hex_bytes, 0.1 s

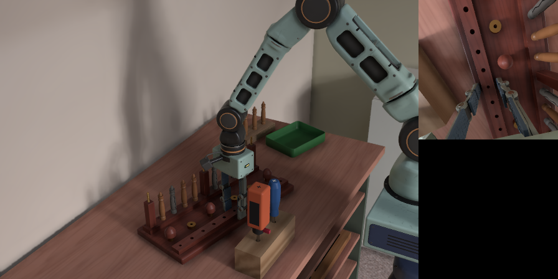R 33 894 1237, 0 100 0, -70 0 71, 41. Base. Camera 938, -2 48 88, 100 4 0

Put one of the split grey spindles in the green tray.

804808753800800800B41800800800
